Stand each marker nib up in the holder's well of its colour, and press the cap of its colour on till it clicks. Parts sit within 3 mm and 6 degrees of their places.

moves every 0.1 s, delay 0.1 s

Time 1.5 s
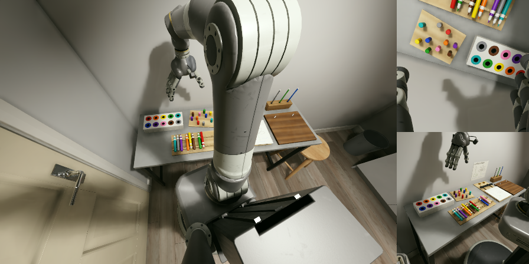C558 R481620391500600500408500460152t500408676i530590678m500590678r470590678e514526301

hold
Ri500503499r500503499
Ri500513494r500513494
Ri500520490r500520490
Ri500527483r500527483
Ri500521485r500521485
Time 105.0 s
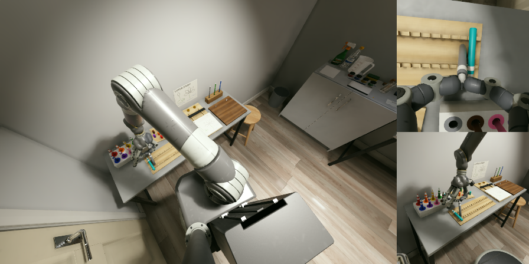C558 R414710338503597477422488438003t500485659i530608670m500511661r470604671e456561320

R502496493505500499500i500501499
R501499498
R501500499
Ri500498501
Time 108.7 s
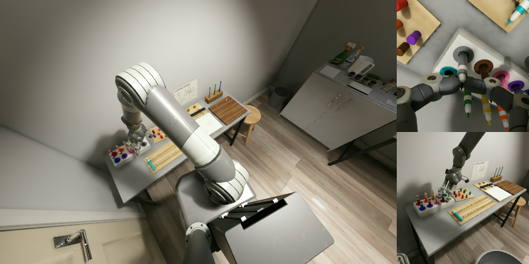C558 R396710364479598508465500407005t500484659i530595676m500512661r470595676e459563325

Ri500518490r500517491
R500498500t500500499i500520488r500517490
R500489500i500518488r500516489
R501480497499501499500i500513490r500512491
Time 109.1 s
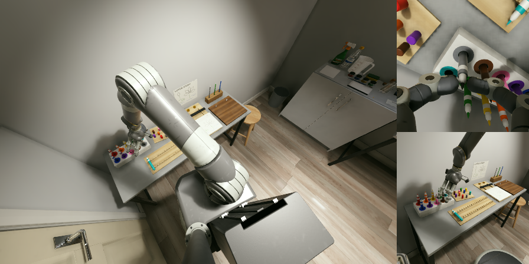C558 R396709364479598508464500407010t500482658i530613666m500516661r470611668e459562325

R507480482495504497500m500500499r500511492
R514485467492508494500i500505496r500507494e501484480
R516490461490511492500
R515495462489512491500r500502498
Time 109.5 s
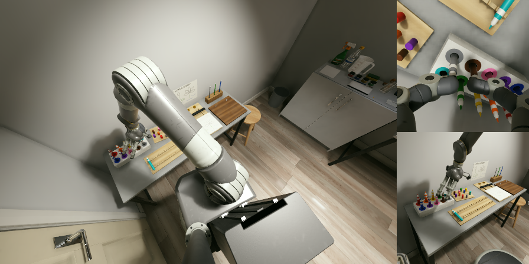C558 R399701355485599501457495410010t500482658i530624657m500516660r470623659e461555318

R513501470489512491500
R511507477488512490500r500504496
R508519481488512490500
R506530485488512491500
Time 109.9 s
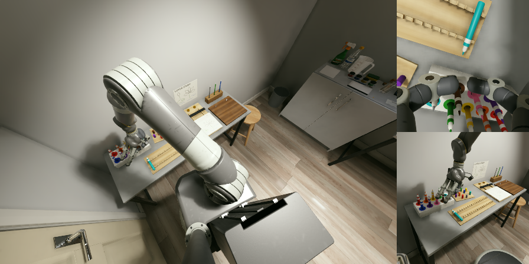C558 R405703342498599486440488421010t500482658i530625657m500516660r470622659e457559318

R505538489489512492500r500504496
R503540493490511493500e481539517
R502533496492508494500
R501522499495505496500
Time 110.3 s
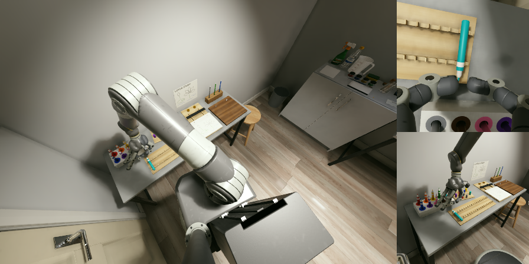C558 R407719336506595470425484435010t500482658i530625657m500516660r470622660e449575324

R501513500497503499500
R501507500499502500500
hold
R499500500500500500500
